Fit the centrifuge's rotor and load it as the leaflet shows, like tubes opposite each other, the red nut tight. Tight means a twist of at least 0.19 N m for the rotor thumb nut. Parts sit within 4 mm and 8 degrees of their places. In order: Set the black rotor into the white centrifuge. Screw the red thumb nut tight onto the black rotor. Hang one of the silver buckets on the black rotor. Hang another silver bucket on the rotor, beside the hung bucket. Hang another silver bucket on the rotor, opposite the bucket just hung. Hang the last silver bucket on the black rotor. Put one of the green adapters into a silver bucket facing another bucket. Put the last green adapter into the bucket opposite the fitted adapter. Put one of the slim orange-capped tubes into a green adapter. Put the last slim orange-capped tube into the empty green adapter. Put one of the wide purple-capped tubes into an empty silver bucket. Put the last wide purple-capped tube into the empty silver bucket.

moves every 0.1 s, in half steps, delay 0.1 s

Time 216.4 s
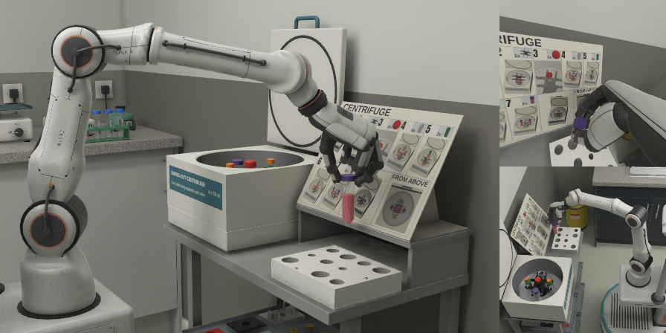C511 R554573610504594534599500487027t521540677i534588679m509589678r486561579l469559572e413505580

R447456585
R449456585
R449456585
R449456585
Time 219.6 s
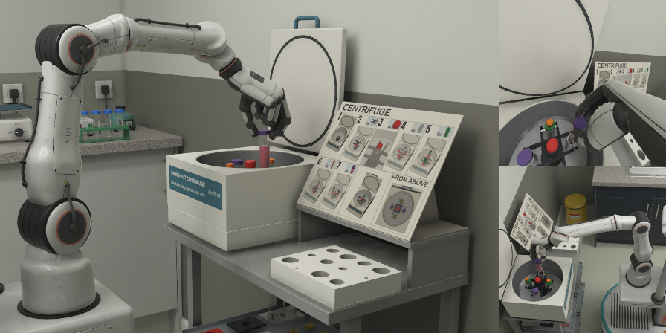C511 R510560690504594534599501487027t521540677i534588679m509589678r486561579l469559572e405504589

hold
hold
hold
hold
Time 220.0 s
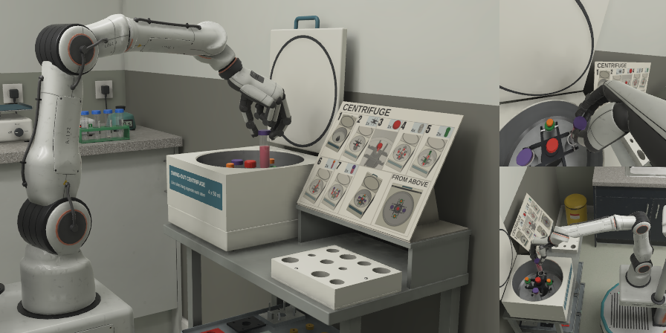C511 R510560690504594534599501487027t521540677i534588679m509589678r486561579l469559572e405504589

hold
hold
hold
hold
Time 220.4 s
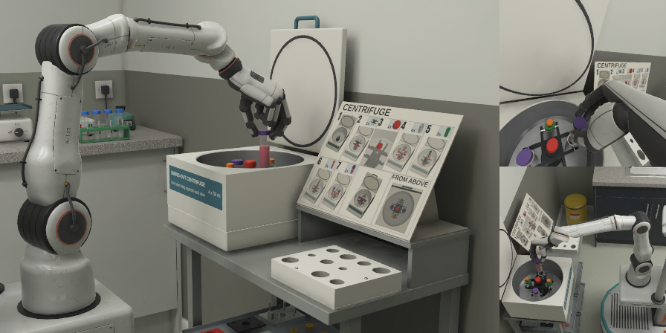C511 R510560690504594534599501487027t521540677i534588679m509589678r486561579l469559572e405504589

hold
R498508498502500498500
R494518499
R494526499502500498500
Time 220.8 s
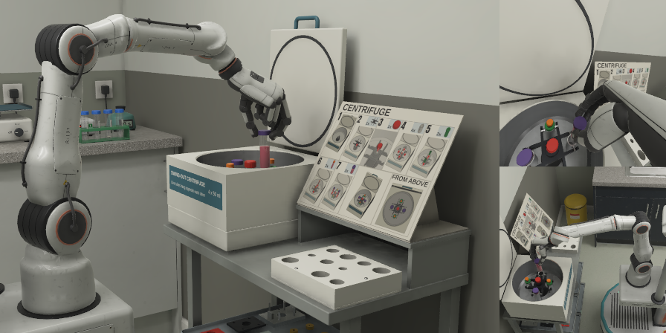C511 R510561690504594535599500487027t521540677i534588679m509589678r486561579l469559572e405504588

R498528498
R500538498
R500548498t502513496
R498558498
